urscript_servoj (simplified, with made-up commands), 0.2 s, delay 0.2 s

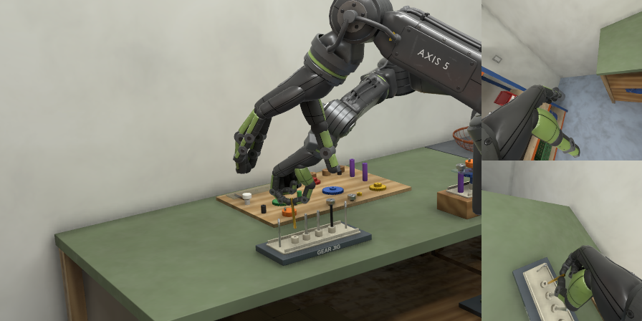R joints 88 38 -99 114 47 -79 90, 493 -111 954, 0 1 -100, 99 -10 0, 0, tips 17 36 106, 19 53 108, 7 44 69, -10 41 61, -22 40 55. L joints 60 112 -27 110 109 -81 9, 313 475 1224, 0 0 -100, -100 0 0, 96, tips 15 12 123, 21 -106 124, 4 -106 125, -13 -107 122, -28 -104 102. Torso joints 449. Base. Camera 6 1472 1517, 34 -90 -26, -94 -34 -6
right: servoj([1.5312, 0.6553, -1.7212, 1.9936, 0.8166, -1.3741, 1.5696])
right: rq_move(255)
right: set_thumb([0.017, 0.036, 0.106])
right: set_index([0.019, 0.053, 0.108])
right: set_middle([0.007, 0.044, 0.069])
right: set_ring([-0.010, 0.041, 0.061])
right: set_little([-0.022, 0.040, 0.055])
left: servoj([1.0510, 1.9632, -0.4791, 1.9257, 1.8955, -1.4087, 0.1596])
left: rq_move(0)
left: set_thumb([0.015, 0.012, 0.123])
left: set_index([0.021, -0.106, 0.124])
left: set_middle([0.004, -0.106, 0.125])
left: set_ring([-0.013, -0.107, 0.122])
left: set_little([-0.028, -0.104, 0.102])
set_torso([0.449])
set_base([0.000, 0.000, 0.0000])

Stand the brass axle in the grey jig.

right: servoj([1.5040, 0.6514, -1.7439, 2.0199, 0.7256, -1.3843, 1.6189])
right: rq_move(254)
right: set_thumb([0.017, 0.039, 0.105])
right: set_index([0.019, 0.050, 0.107])
right: set_little([-0.021, 0.040, 0.056])
set_base([0.000, 0.000, -0.0003])
